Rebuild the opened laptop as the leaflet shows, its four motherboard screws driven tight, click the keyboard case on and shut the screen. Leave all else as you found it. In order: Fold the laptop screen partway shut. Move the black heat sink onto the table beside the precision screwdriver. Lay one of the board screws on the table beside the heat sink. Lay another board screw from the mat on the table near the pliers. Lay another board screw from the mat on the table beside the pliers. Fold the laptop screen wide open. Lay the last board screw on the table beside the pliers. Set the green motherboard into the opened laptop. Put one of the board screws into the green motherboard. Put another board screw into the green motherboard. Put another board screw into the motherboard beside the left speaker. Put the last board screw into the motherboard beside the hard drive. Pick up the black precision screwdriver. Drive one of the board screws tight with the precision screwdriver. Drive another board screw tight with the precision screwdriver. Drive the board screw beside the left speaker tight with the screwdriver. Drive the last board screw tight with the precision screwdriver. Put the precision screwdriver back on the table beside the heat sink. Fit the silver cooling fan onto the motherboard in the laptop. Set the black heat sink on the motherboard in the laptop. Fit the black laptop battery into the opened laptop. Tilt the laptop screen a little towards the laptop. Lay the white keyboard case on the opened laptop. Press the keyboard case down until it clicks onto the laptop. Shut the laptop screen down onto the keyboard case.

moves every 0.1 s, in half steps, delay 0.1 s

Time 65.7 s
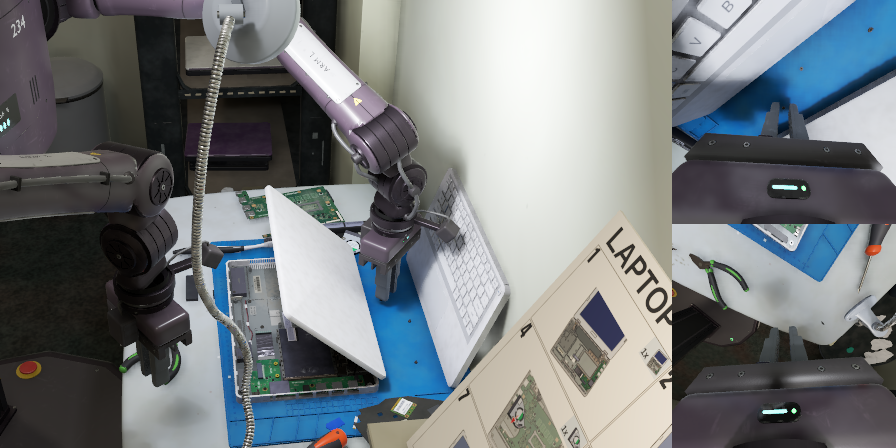C537 R445707441500600500567500426014e411602387 L523730509500600500446500416013e469628549

L498516502
L500508502
hold
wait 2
L500502502500500500497
hold
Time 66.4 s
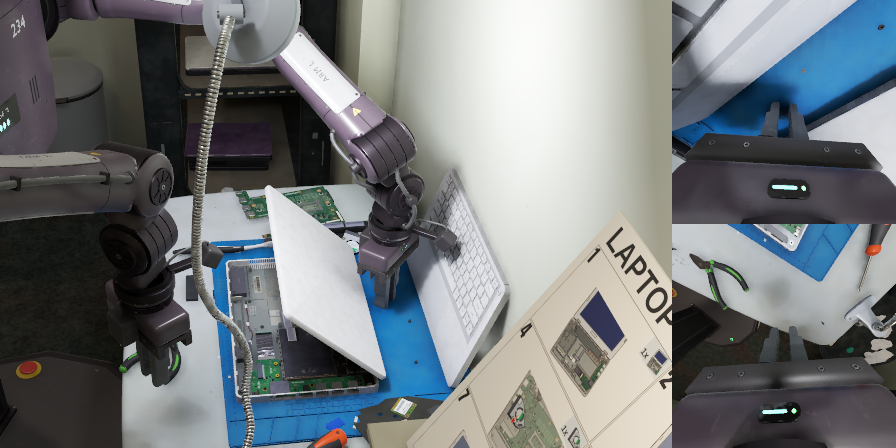C537 R445707441500600500567500426014e411602387 L523733509501600500446500416013e469630549

hold
hold
hold
L498502502500500500497
hold
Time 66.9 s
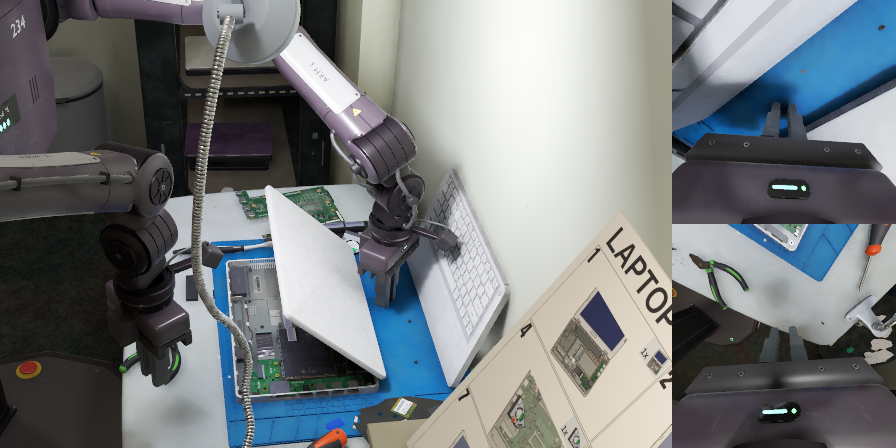C537 R445707441500600500567500426014e411602387 L523733509500600500446500416010e469630549

L498502502500500500497
hold
hold
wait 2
L500496502500500500508
L498488502
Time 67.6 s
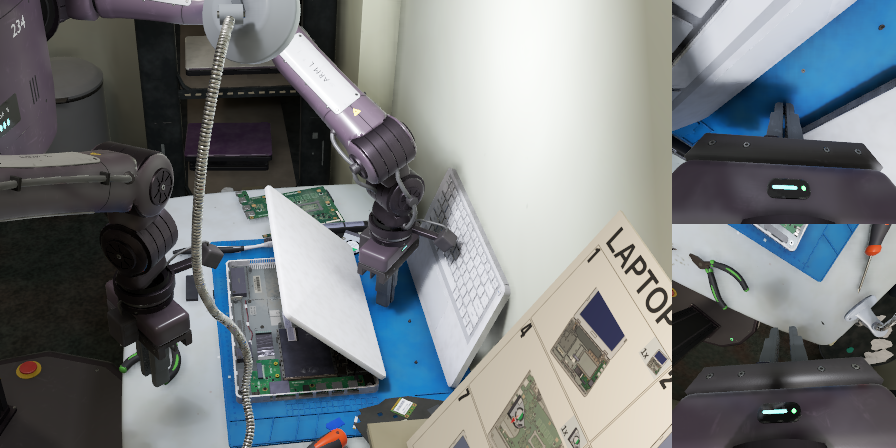C537 R445707441500600500567500426014e411602387 L523733509500600500446500416003e469630549

L498478500
L498470502
L496454502
L492438500500502500500
L484424500500504500508
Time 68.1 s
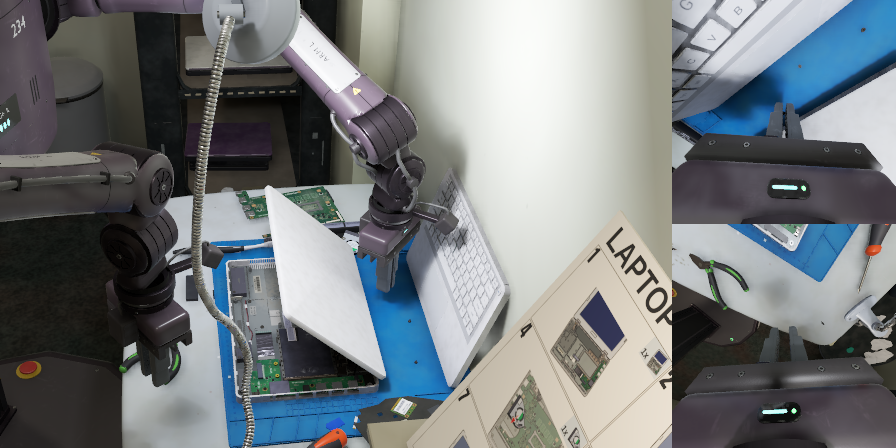C537 R445707441500600500567500426014e411602387 L522722509501600500446501416004e469622553

L476416500500506500500
L464412499500508502500
L450414497500512502500
L434420495500516500500e485442540
L420428494500518500500e481440538
